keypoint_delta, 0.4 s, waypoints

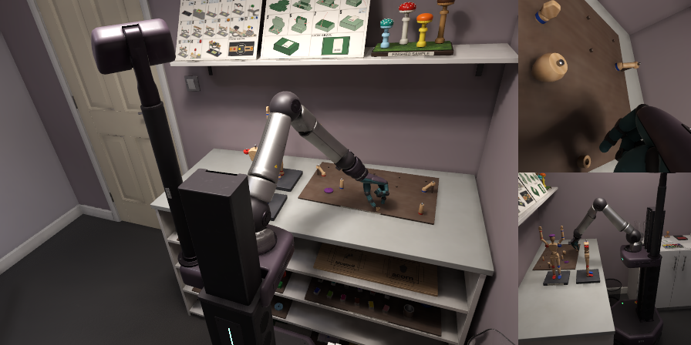R 389 814 1096, 15 91 -38, 94 0 35, 15, tips 15 25 124, 15 68 125, 6 44 74, -10 40 66, -21 39 59. Base. Camera 859, -5 50 87, 99 10 0

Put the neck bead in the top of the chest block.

R500522500501501502493501498t500500500i500500500m500500500r500500500l500500500 B500500500
